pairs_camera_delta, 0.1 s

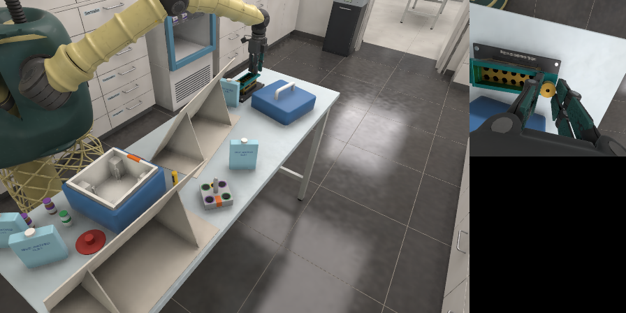R 102 -439 1511, -4 74 67, 64 -50 59, 25. Base. Camera 1589, 4 -74 -67

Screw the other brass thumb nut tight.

position x=+1 y=-1 z=+1 rotation rx=-0.2 ry=+8.1 rz=+6.7 grip=-25 | base forward=+0 left=+0 turn_left=+0.0
